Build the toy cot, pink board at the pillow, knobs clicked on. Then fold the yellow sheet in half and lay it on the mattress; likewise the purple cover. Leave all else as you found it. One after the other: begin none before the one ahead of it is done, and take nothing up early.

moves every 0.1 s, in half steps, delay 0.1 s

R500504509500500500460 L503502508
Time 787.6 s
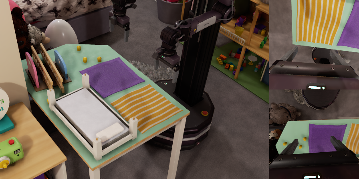C541 R487758652499600501566502425110e535707733 L544761578499600501434499575110e606707644

R498498495493500501460
R497494492489500504460
R497492492486500506500
R495492491486500506460 L496498498
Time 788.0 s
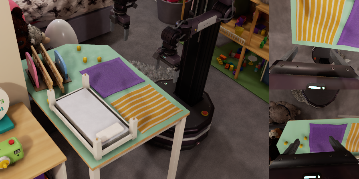C541 R487757654496600499566502425100e536707735 L545762579499600501434499575110e607707645

R496494494489498504460
R498496495495498502460
R497500496498500499473
R496500496498500499500
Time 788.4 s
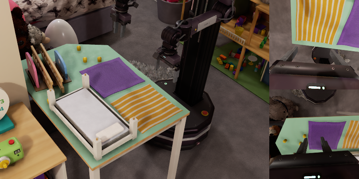C541 R487756653492599492566499425035e539707738 L545762579499600501434499575110e607707645

hold
B502500503
B507499510
B514499520
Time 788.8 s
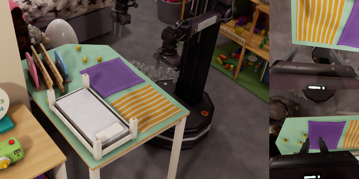C541 R487756652492599492566499425030e539707737 L545761578499600501434499575110e607707645

B522498530
B529498540
B535498548
B542499558
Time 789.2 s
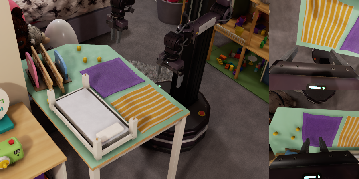C541 R483757639493599491572499431030e529707728 L547762570500600501428499569110e605707642

B547500565
R531488504 B550500566
B551499569
R522500500 B552499571
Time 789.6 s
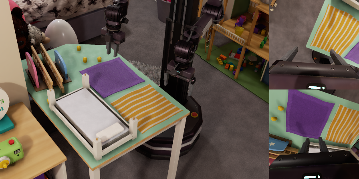C541 R481756608496599489584498446030e507706708 L556761553500600501416500554110e602707639

R506502505 B552499573
B552499573
B550497573
B548497570
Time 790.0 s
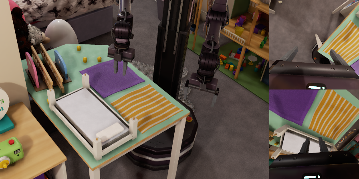C541 R493755567497599488595499469030e491706674 L580761532498600500405498531110e599707628

L496502500 B544496566
B541497559
B538498554
B534499547
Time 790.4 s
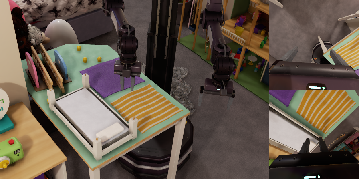C541 R503756541501599488599498488030e483707638 L595760524500600499401500512110e597707615

B527499538
B520499528
B512499518
B505499508
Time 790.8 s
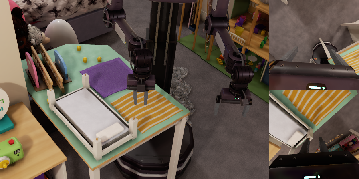C541 R515756524501599489600499499030e482707617 L608762517499600500400499501110e598707608

hold
hold
L502500496
hold
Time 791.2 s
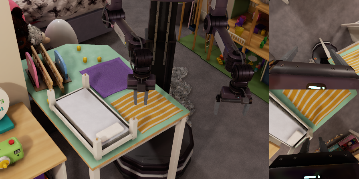C541 R514756524502599488600498500030e482707615 L608762517499600500400499500110e598707607

hold
hold
hold
R499498502
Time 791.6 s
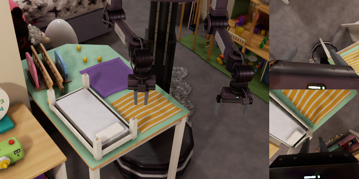C541 R515756523502599488600498500030e482707614 L608762517499600500400499500110e598707607

R498498499497500501500
R496498496496498504500
R493496492493498505500
R489494490490498506500
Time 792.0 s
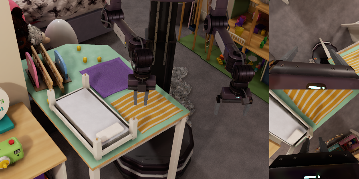C541 R514756522499599486600501501030e481707614 L608762517499600500400499500110e598707607

R486494488489496508500
R485494486487494509500 L499498502
R485494486484494510500
R483494489483494512500
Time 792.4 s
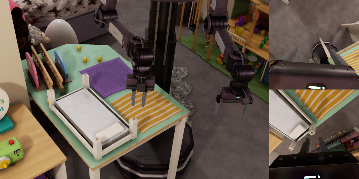C541 R511755519494597477600507504030e474706612 L608762517499600500400499500110e598707607

R479496492483492512500
R476498495483492512500
R473502500483490512500e426472479
R471506506483490512500e421464479
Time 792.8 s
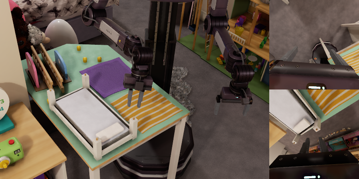C541 R507755517487592464598517508030e461703609 L608762517499600500400499500110e598707607

R463512513486490511500e427460482
R457516519488488510500e428454487
R448520528490488511500e427446489
R439524539493490510500e428440491
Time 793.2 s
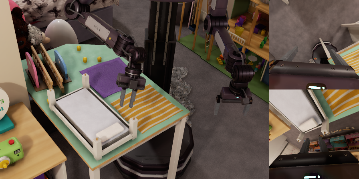C541 R498758520483587453595527514030e443693605 L608762517499600500400499500110e598707607

R428526547496492507500e431434495
R417526555499494506500e436426499
R406524563504496506500e441420502
R396522571505500507500e445416504
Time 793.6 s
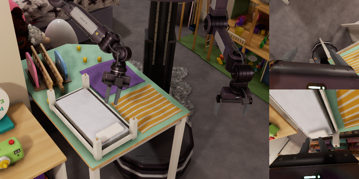C541 R480764531480584450593533518030e427678603 L608762517499600500400499500110e598707607

R388518578508504506500e451414509
R384510586511508505500e458410513
R383504596513508506500e465408516
R392504612518500504500e472410524
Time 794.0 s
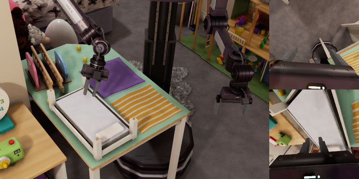C541 R455767548475587457592536517030e416658605 L608762517499600500400499500110e598707607

R414506629525488499500e480414526
R434506644529480496500
R446498645529478494500
R454490642529482492500e497432530
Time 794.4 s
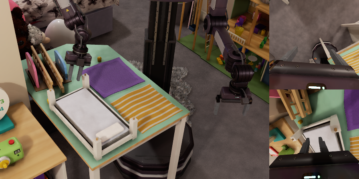C541 R438768573478593470590531530030e411638611 L608762517499600500400499500110e598707607

R463482638525488490500e503440530
R475476628521492488500e506444529
R484472624521496488500e508450529
R490470606516498490500e509452531
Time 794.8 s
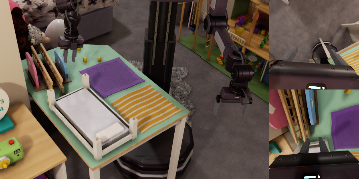C541 R428764607489599488588516545030e411624617 L608762517499600500400499500110e598707607

R496470594512500490500e510460525
R503472580510502489500e511466523
R506476565509502491500e510472521
R507480550505502494500e508478515
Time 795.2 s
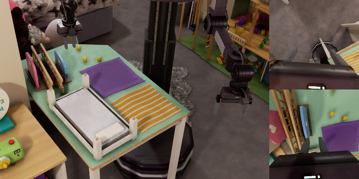C541 R427758626497600497589504545030e413615623 L608762517499600500400499500110e598707607

R507484539503502495500e505484512
R506488525502502496500
R503494513
hold
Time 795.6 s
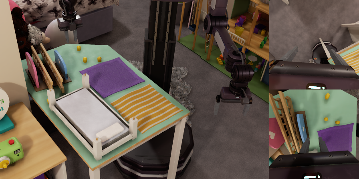C541 R428755633500600500590500544030e415611626 L608762517499600500400499500110e598707607

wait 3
R503498504
R504498504
hold
hold
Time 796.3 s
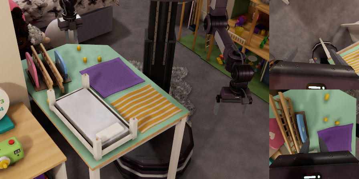C541 R428755633500600500590500544030e415611626 L608762517499600500400499500110e598707607

hold
R492508498500498500500
R478520494
R465534489500498500500
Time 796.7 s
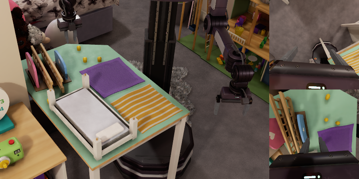C541 R427756633500600500589500545030e415612625 L608762517499600500400499500110e598707607

R454542484500498500500
R452546483500498500500
R455542487
R464532491500498500500
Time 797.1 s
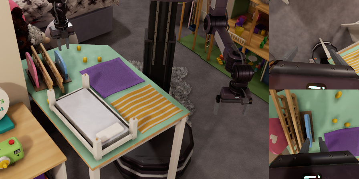C541 R417766629500600500589500546030e412620622 L608762517499600500400499500110e598707607

R476522495
R490510497
hold
hold
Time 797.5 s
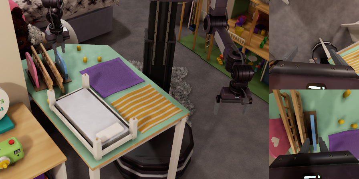C541 R412770628501600500588499547030e411625619 L608762517499600500400499500110e598707607

R501516503
R501536503
R499554502
R500564500
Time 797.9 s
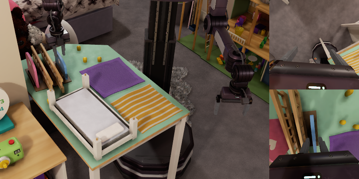C541 R412775628500600500588500547030e411629617 L608762517499600500400499500110e598707607

R504556502501500503500
R503538504
R503518504
R501504503
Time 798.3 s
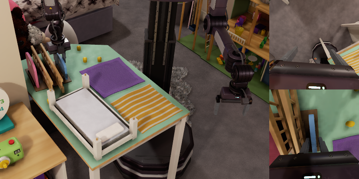C541 R412786628500600500588500547030e411643611 L608762517499600500400499500110e598707607

hold
R501498503500500500470
hold
hold
hold
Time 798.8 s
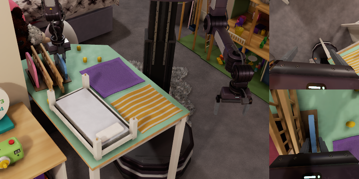C541 R412787628500600501588500547030e412644610 L608762517499600500400499500110e598707607

hold
hold
hold
hold
R502480501
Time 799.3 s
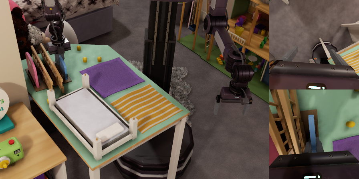C541 R412787628500600501588500547011e412644610 L608762517499600500400499500110e598707607

R504456497500496500500
R505432489498490499500
R510418480498482499500e500412536 Le501502498
R514422471501472498500
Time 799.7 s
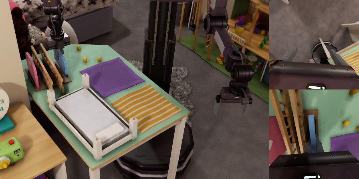C541 R412778627500600500587500550011e411634615 L608762517499600500400499500110e598707607

R513436464501466498500
R513452460499466497500
R515466461499464497500
R516476463498464499500
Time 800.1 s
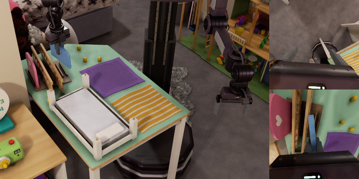C541 R416763618501600501570499571011e412618620 L608762517499600500400499500110e598707607

R516480463498466499500
R514484462501466498500
R516486463501466498500
R516488463498466499500
